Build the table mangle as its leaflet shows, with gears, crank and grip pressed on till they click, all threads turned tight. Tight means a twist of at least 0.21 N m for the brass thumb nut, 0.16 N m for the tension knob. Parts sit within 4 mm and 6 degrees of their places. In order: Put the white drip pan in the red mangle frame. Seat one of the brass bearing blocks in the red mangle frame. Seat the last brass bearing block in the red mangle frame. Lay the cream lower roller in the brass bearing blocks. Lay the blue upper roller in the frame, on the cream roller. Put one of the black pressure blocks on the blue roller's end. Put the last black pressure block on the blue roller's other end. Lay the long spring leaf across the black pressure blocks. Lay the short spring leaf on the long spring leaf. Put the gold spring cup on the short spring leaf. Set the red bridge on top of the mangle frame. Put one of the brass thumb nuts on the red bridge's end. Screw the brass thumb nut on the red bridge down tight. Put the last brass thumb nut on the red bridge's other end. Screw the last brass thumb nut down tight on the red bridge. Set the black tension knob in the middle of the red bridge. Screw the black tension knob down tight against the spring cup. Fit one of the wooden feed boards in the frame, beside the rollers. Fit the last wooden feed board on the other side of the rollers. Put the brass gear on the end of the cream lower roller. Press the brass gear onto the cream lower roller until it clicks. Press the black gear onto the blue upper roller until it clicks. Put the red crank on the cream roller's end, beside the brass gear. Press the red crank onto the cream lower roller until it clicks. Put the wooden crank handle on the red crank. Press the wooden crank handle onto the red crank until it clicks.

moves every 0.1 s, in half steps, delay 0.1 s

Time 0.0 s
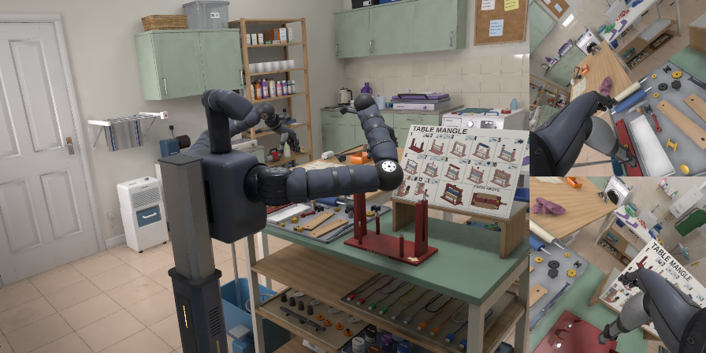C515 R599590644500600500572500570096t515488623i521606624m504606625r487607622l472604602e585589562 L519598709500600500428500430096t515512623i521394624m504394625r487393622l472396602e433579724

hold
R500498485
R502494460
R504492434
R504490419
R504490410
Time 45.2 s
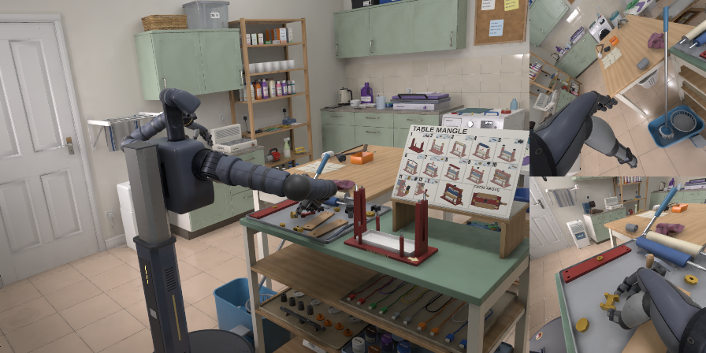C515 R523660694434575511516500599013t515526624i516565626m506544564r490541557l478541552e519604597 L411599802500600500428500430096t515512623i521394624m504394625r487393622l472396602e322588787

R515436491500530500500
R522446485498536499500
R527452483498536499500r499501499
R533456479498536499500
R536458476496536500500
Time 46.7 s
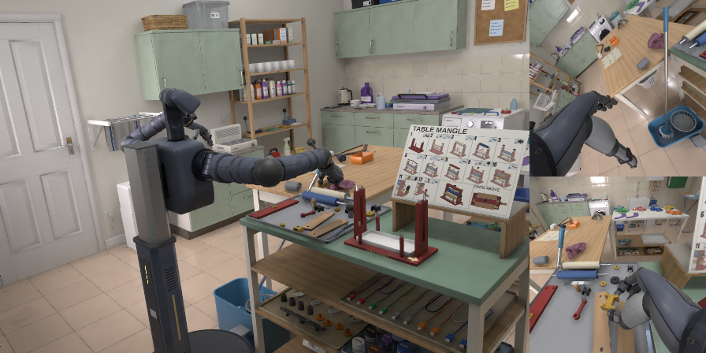C515 R554624673472579555590502543014t515526624i516565626m506545563r490542556l478542551e497582573 L411599802500600500428500430096t515512623i521394624m504394625r487393622l472396602e322588787

R542464453499536497500
R542466453499536497500
R538468451499536497500
R537468450501536498500
R534470451501536498500e482490492
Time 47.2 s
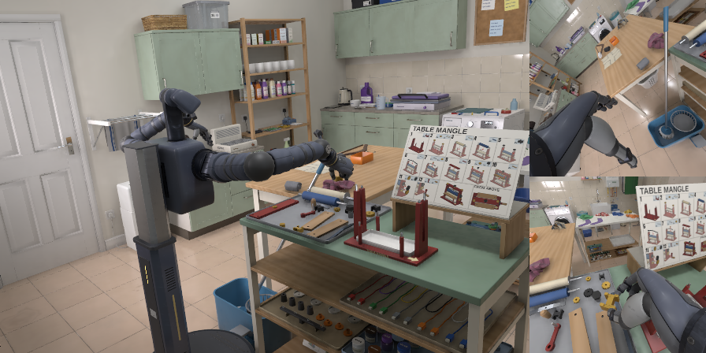C515 R566615660493579560599501510013t515527624i516566626m506545563r490543556l478542551e490576570 L411599802500600500428500430096t515512623i521394624m504394625r487393622l472396602e322588787

R531470452501536498500
R528474455502536496500
R524476458502536496500
R519478460503536499500
R517482461503536499500
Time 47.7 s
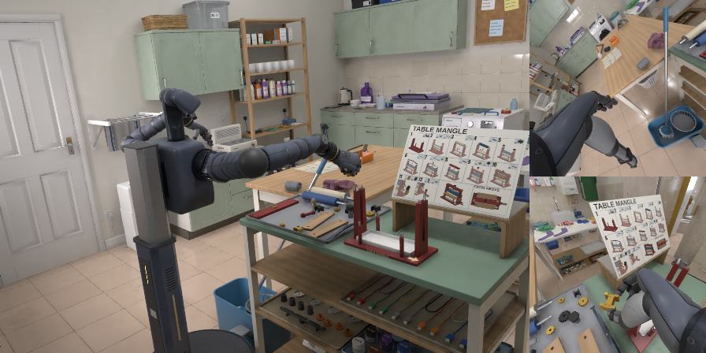C515 R574607648516578560597498477013t515527624i516566626m506545563r490543556l478542551e485573568 L411599802500600500428500430096t515512623i521394624m504394625r487393622l472396602e322588787

R513488464503536499500t504521493
R510492467503536499500
R504498469505536498500
R501504472505536498500
R496516479504536500500
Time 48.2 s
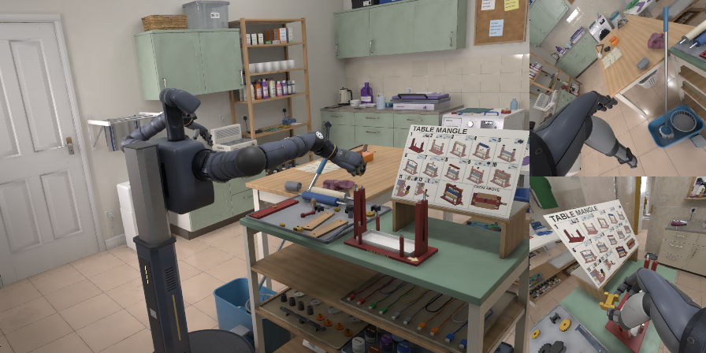C515 R578605639536576554584499446013t516527624i516566626m506545563r490543556l478542551e484571568 L411599802500600500428500430096t515512623i521394624m504394625r487393622l472396602e322588787

R492530483504534500500
R493546491503528499500
R495550496503520499500
R496532498
R498510499
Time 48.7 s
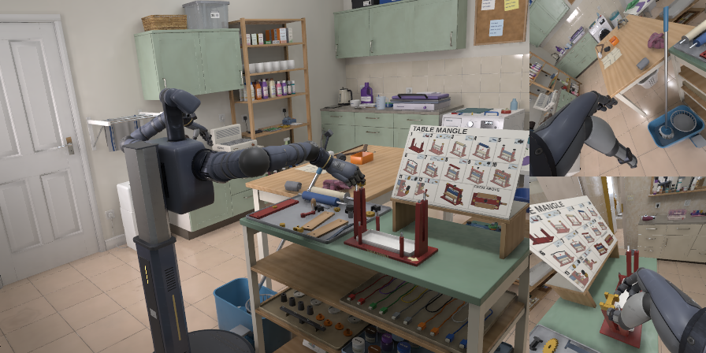C515 R577615635549574546568501426013t517527624i516566626m506545563r490543556l478542551e487572569 L411599802500600500428500430096t515512623i521394624m504394625r487393622l472396602e322588787

hold
hold
hold
R497502503499500497500
R494504504498500495500
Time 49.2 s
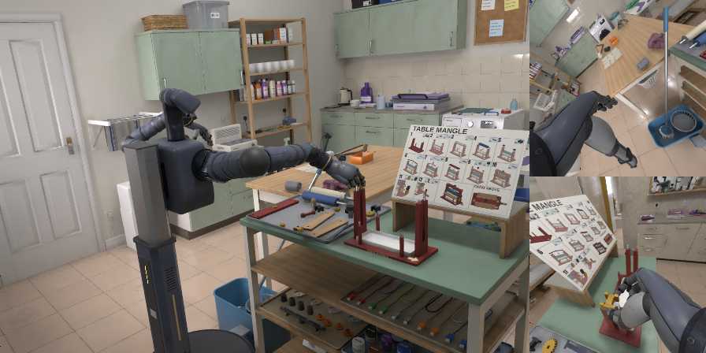C515 R577615635549574546568500426013t517527624i516566626m506545563r490543556l478542551e487572569 L411599802500600500428500430096t515512623i521394624m504394625r487393622l472396602e322588787

R495506502498500495500
R496510500
R498512499
R500510500
R500510500t501521494
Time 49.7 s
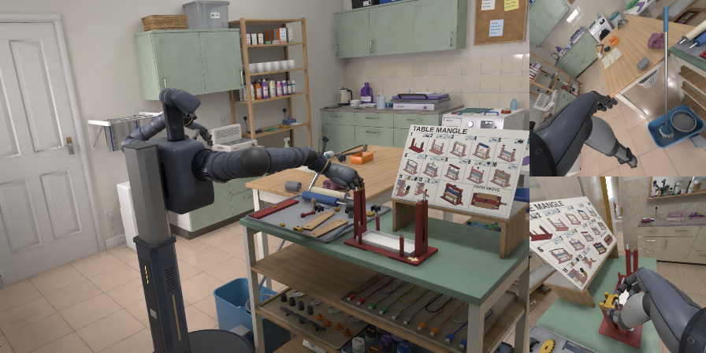C515 R576618635551573545568498427013t517527624i516566626m506545563r490543556l478542551e487572569 L411599802500600500428500430096t515512623i521394624m504394625r487393622l472396602e322588787

R500512500
R500510500
R500510500
hold
hold
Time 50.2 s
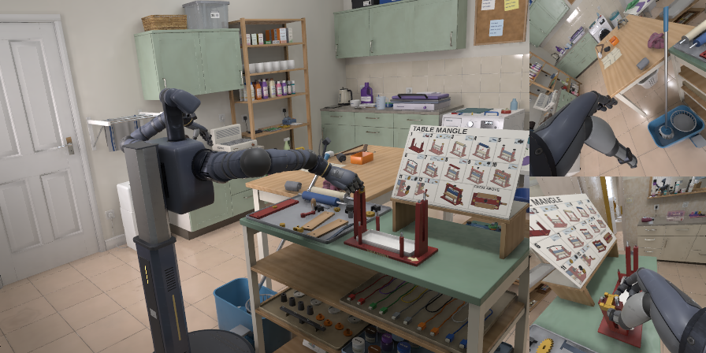C515 R576621635551573545568498427014t515526624i516565626m506545563r490543556l478542551e487573569 L411599802500600500428500430096t515512623i521394624m504394625r487393622l472396602e322588787

hold
R498516499502500501500
R498534499504502502500
R500542500504502500500
R500544500
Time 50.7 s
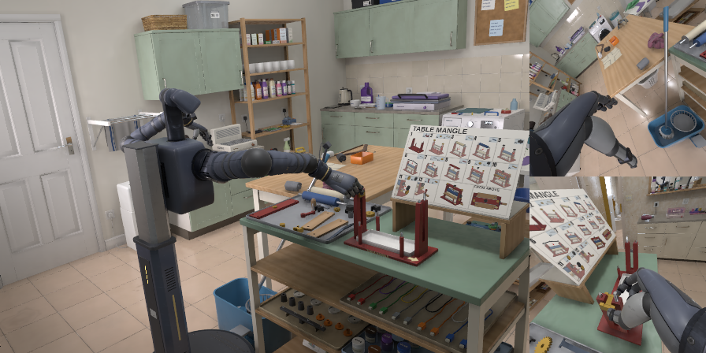C515 R576626636551573546567499426014t516526624i516565626m506545563r490543556l478542551e488573569 L411599802500600500428500430096t515512623i521394624m504394625r487393622l472396602e322588787

R498546499502500501500
R497550501
R499554502
R500556500
R500554500
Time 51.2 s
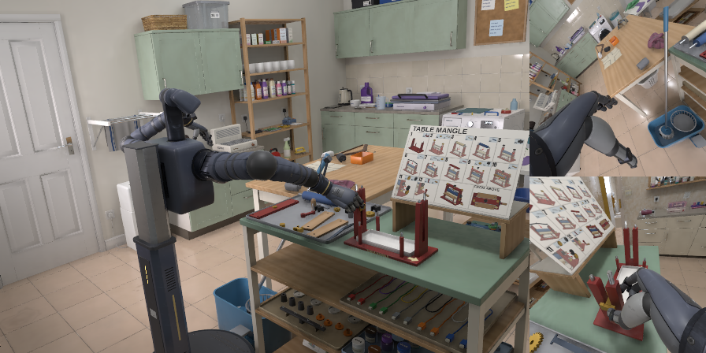C515 R576639636551572547567500426014t515527624i516566626m506545563r490543556l478542551e492576571 L411599802500600500428500430096t515512623i521394624m504394625r487393622l472396602e322588787

R498552499
R497544501
R498536499
R500530500
R499522502
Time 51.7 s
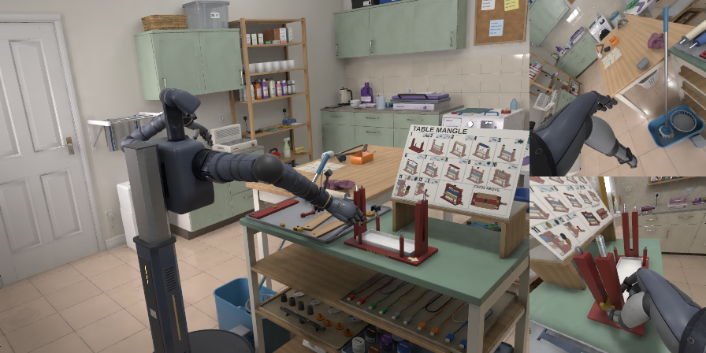C515 R576652636551572547567500426014t515527624i516566626m506545563r490543556l478542551e496580573 L411599802500600500428500430096t515512623i521394624m504394625r487393622l472396602e322588787

R497510501
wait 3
R500502500t502511498i501488497
Rt500499500i500499500
Rt500499500i500502500
Rt499498500i500503500
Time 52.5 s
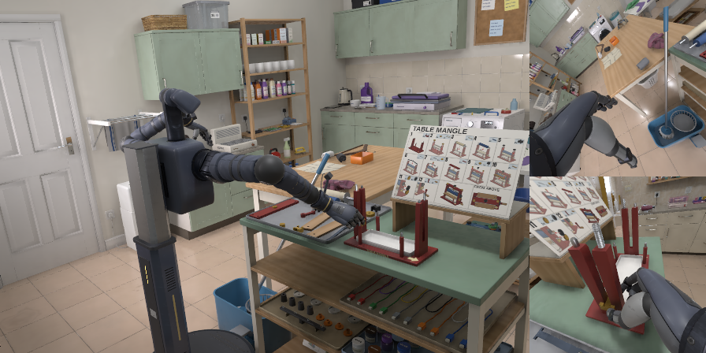C515 R576654636551572547567500426015t516525625i516567626m506545563r490543556l478542551e498581574 L411599802500600500428500430096t515512623i521394624m504394625r487393622l472396602e322588787

Rt500497500i501503500
Rt500493500i500507500m500499503r500499502l500499501
R500498500t500495500m500499506r500500504l501497503
Ri499503499m500500506r500499504l501498505
Rm500500506r500497504
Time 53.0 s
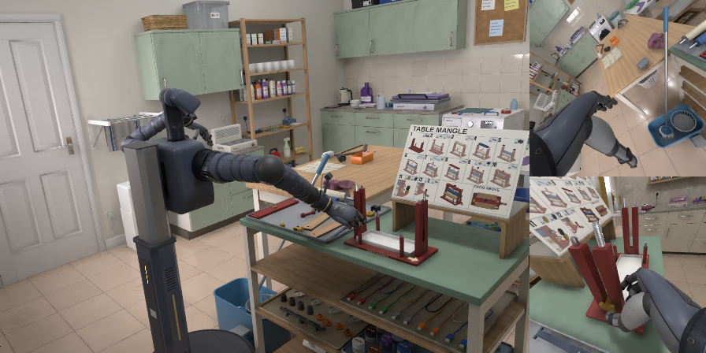C515 R576654636551572547567501426025t516519624i516575626m506544567r490543559l478539553e498581574 L411599802500600500428500430096t515512623i521394624m504394625r487393622l472396602e322588787

Rm500500502r500497504l500500502
Ri499500500m500500503r500499504l500500502
Rm500500504r500501503
Rr500500502l501500502
Rm499501505r500500502
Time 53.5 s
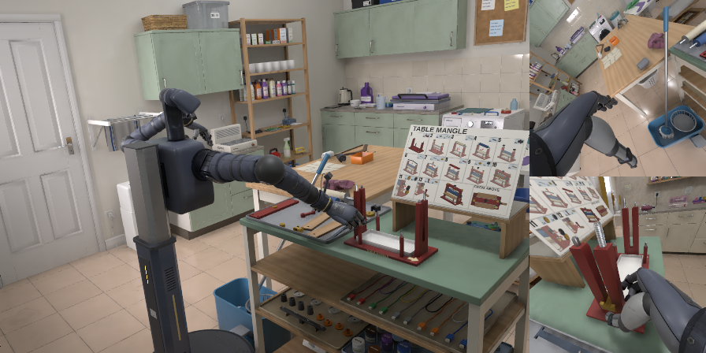C515 R576654636551572547567500426025t515519624i515574625m507543573r490540565l478539557e498581574 L411599802500600500428500430096t515512623i521394624m504394625r487393622l472396602e322588787

Rl500500502
R495490491
R486474481l500500501
R474458469
R465446461
R465430465m501501500
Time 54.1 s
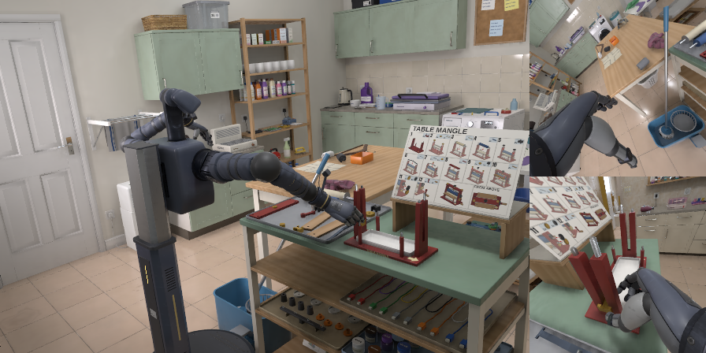C515 R573649633551572546567500426025t515519624i515575625m506543576r490540566l478539559e493577571 L411599802500600500428500430096t515512623i521394624m504394625r487393622l472396602e322588787

R475412476500502500500m501500499
R487400490m500500498
R498394499502502501500
R505392504
R508392506502500501500
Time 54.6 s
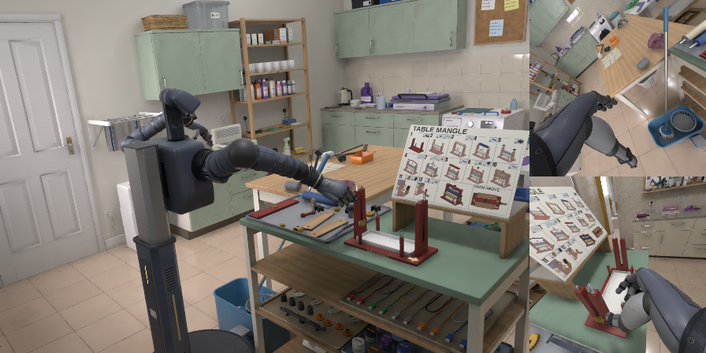C515 R568625627552572546566501425025t515519624i515574625m506544574r490540566l478539559e477564567 L411599802500600500428500430096t515512623i521394624m504394625r487393622l472396602e322588787

R508400506502500501500
R507410505
R505422504501498498500
R502434501499496497500
R500454500
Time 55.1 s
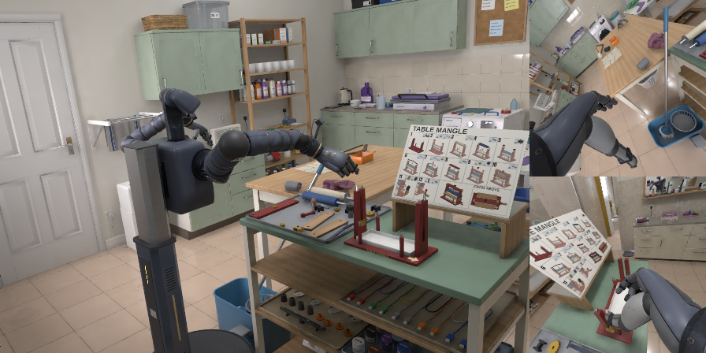C515 R569599629552572547566501425025t515519624i515574625m506544574r490540566l478539559e472558568 L411599802500600500428500430096t515512623i521394624m504394625r487393622l472396602e322588787

R498478499
hold
hold
hold
R500496500 L500496500
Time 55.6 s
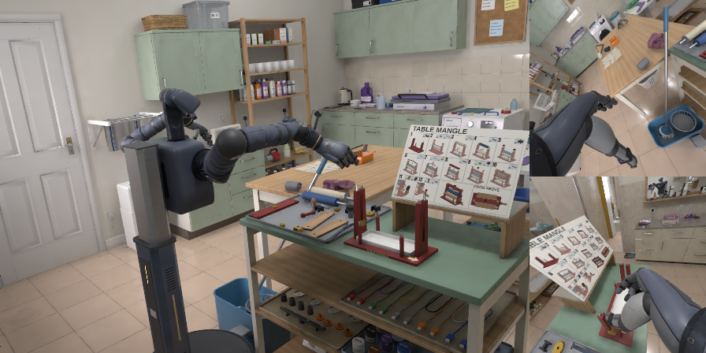C515 R569593629552572547567501426025t515519624i515574625m506544574r490540566l478539559e471557568 L411599802500600500428500430096t515512623i521394624m504394625r487393622l472396602e322588787

R500484500e501480503 L500484500e500484500
R500470500e501462503 L500468500e498466499
R500456500e499454502 L500454500e500456500
R500448500e499456502 L498446499e505458504
R500448500e500458500 L500450500e505460504
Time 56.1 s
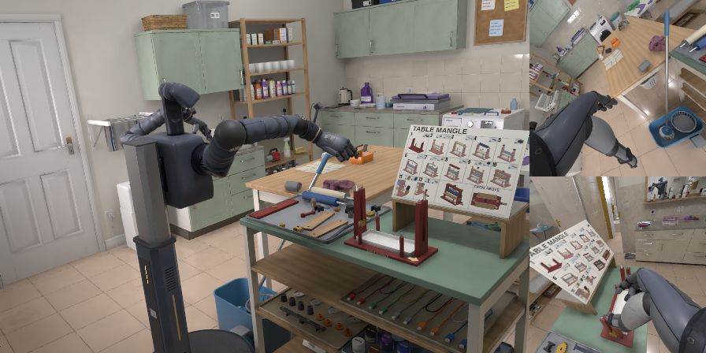C515 R569586629552571547567501426025t515519624i515574625m506544574r490540566l478539559e471550568 L411591802500600500428500430096t515512623i521394624m504394625r487393622l472396602e322582787

R500456500e500458500 L502458501e502458501
R500462500e500458500 L500462500e498458499
R500460500e500458500 L500458500e498458499
R500462500e502460501 L500462500e498458499
R500474500e503464499 L500474500e493462495
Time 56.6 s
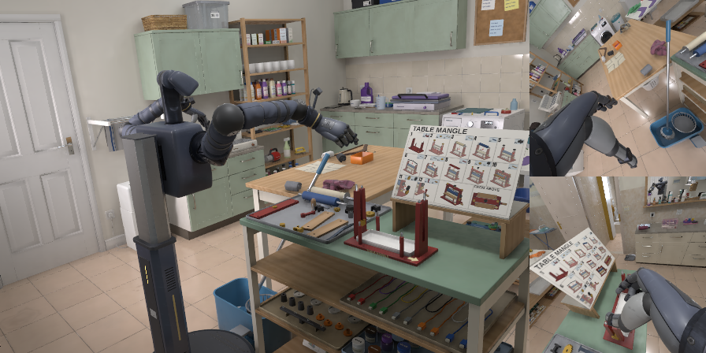C515 R569573629552571547567501426025t515519624i515574625m506544574r490540566l478539559e471539568 L411579802500600500428500430096t515512623i521394624m504394625r487393622l472396602e323570788

L500490500
hold
hold
L500498500
hold
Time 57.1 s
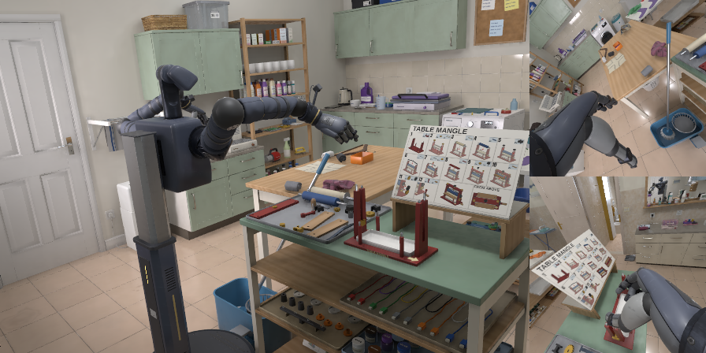C515 R569571629552572547567501426025t515519624i515574625m506544574r490540566l478539559e471534568 L411577802500600500428500430096t515512623i521394624m504394625r487393622l472396602e322566787

R496502505500496500500i500501500
R486516522497484501500
R478526541497474501500
R475530548497468501500
R475528548495466502500
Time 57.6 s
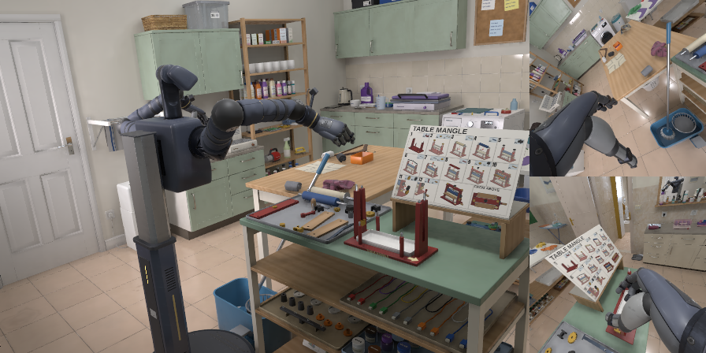C515 R566575635545572553576500435026t515519624i515575625m506544574r490540566l478539559e470535568 L411577802500600500428500430096t515512623i521394624m504394625r487393622l472396602e322566787

R477526544495464502500
R479526539497464503500
R481526535497464503500
R481526533497464503500
R483526530498464504500
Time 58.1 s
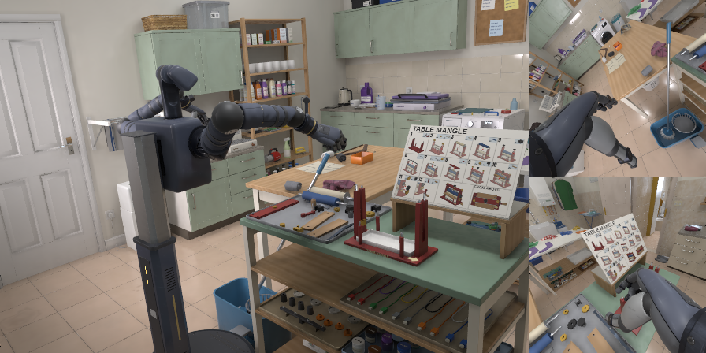C515 R559583647524576561593500464026t515519624i515575625m506544574r490540566l478539559e470537567 L411577802500600500428500430096t515512623i521394624m504394625r487393622l472396602e322566787

R484526528498464504500
R486526527497464501500
R487526525497464501500
R486526522498466504500
R487526520498466504500
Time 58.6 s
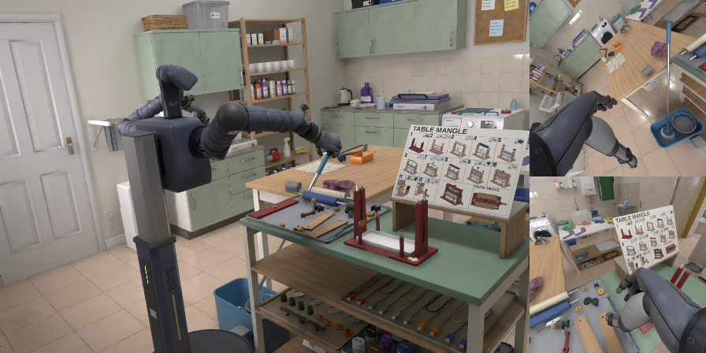C515 R554590654501577563600501497026t515519624i515575625m506544574r490540566l478539559e473538567 L411577802500600500428500430096t515512623i521394624m504394625r487393622l472396602e322566787

R487528520499464502500
R488528519500462500500
R488528519499464502500
R488526519499464502500
R487528516499464502500
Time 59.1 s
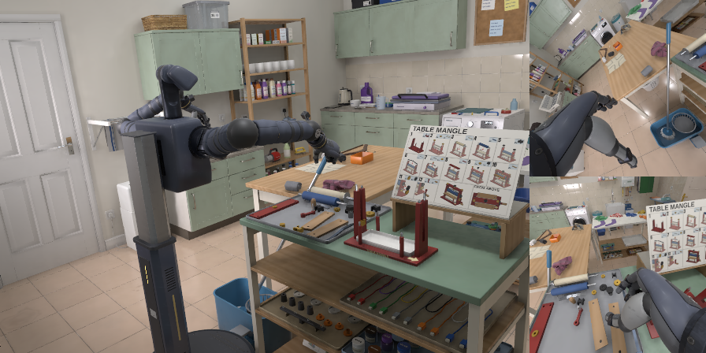C515 R550598659479577560596504529026t515519624i515575625m506544574r490540566l478539559e480550566 L411577801500600500428500430096t515512623i521394624m504394625r487393622l472396602e322566787

R487528516500464500500
R487528516500464500500
R489528515499464502500
R490528513499464502500
R488528512502464501500
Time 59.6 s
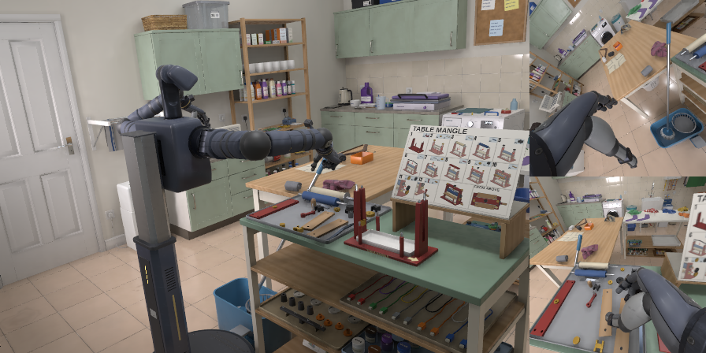C515 R545605663459577549580505559026t515519624i515575625m506544574r490540566l478539559e489559568 L411577802500600500428500430096t515512623i521394624m504394625r487393622l472396602e322566787

R486530512502464501500
R486530512500464500500
R486530512499464502500
R488530512501464503500
R487530510502464501500
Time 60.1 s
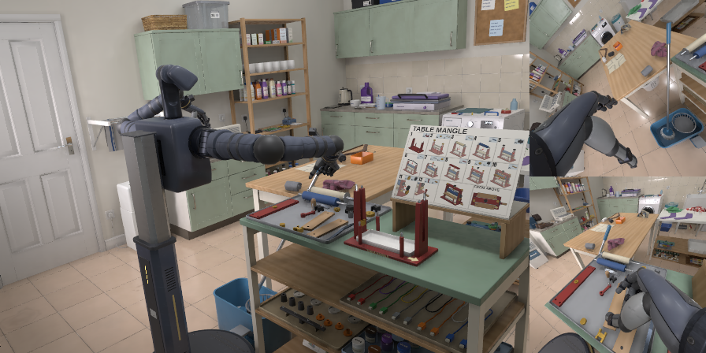C515 R541613665444576533556505583026t515519624i515575625m506544574r490540566l478539559e498565574 L411577802500600500428500430096t515512623i521394624m504394625r487393622l472396602e322566787

R487532510500466500500
R485532509500466500500
R485532509500464500500
R485530509501464503500
R485532509501464503500
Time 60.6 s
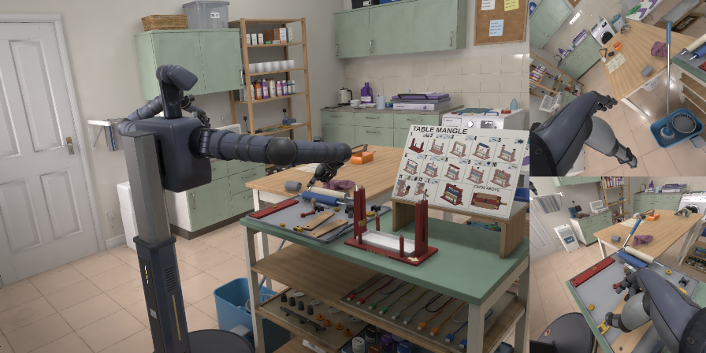C515 R537622667436576514526504597026t515519624i515575625m506544574r490540566l478539559e508569582 L411577802500600500428500430096t515512623i521394624m504394625r487393622l472396602e322566787

R486534507500464500500
R484534506500464500500
R482534506502464501500
R482534506502464501500
R485536504500466500500
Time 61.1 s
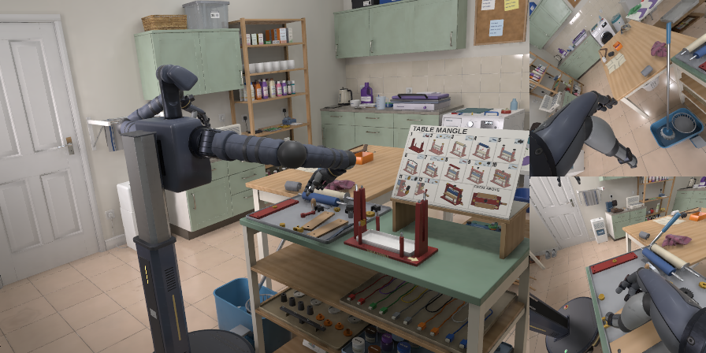C515 R533631668434575492492503600026t515519624i515575625m506544574r490540566l478539559e516574592 L411577802500600500428500430096t515512623i521394624m504394625r487393622l472396602e322566787

R485536504500466500500
R483538504502464501500
R481540503502464501500
R481542503502464501500e520516544
R481546503501464503500
